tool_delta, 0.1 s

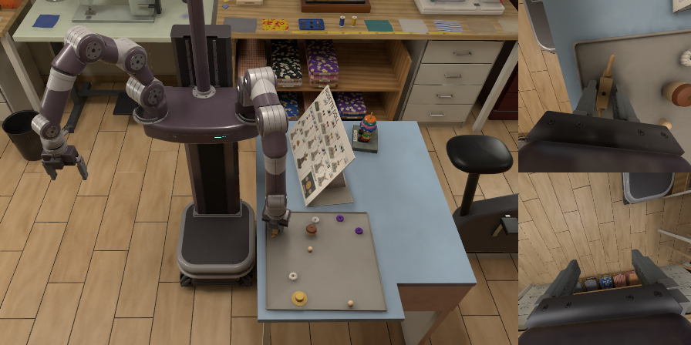R -627 1126 976, 0 100 0, 100 0 1, 94. L 84 1348 925, 6 98 19, 96 0 -29, 32. Base. Camera 1374, 1 75 66, 100 -1 0

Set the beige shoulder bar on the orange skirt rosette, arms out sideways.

R500500500 L499500502500500500500 B500500500
